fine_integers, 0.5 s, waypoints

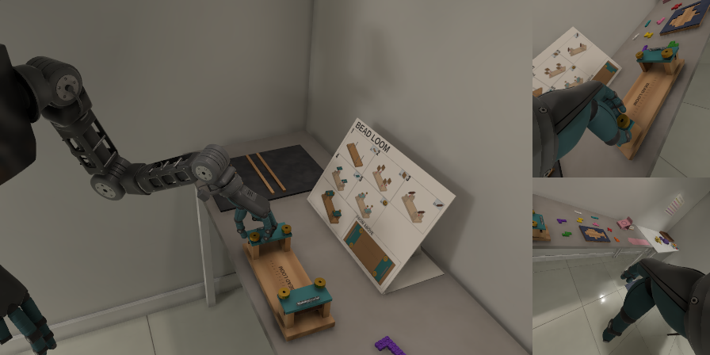R 433 -155 298, 0 0 -100, 100 0 0, 96, tips 15 -12 123, 24 105 124, 6 106 125, -10 40 66. L 491 399 95, 2 -1 -100, -93 -36 -2, 36, tips 15 -21 124, 24 -72 125, 6 -72 125, -10 -40 64. Base. Camera 971 -333 866, -43 71 -56, 85 52 0
43263,-15471,29766,22206,22219,-2,9600,1503,-1228,12299,2370,10538,12434,607,10630,12534,-1019,4001,6638,49112,39938,9548,-25869,17725,-340,3630,1469,-2102,12428,2354,-7236,12515,644,-7228,12489,-980,-3995,6436,0,0,0

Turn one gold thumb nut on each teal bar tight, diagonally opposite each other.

43248,-15463,29759,22208,22222,-5,9600,1492,-1200,12307,2312,10562,12425,593,10631,12533,-1020,4001,6628,49132,39943,12659,-25867,17723,-341,3622,1482,-2113,12430,2354,-7331,12515,643,-7218,12493,-981,-4023,6558,-4,3,1
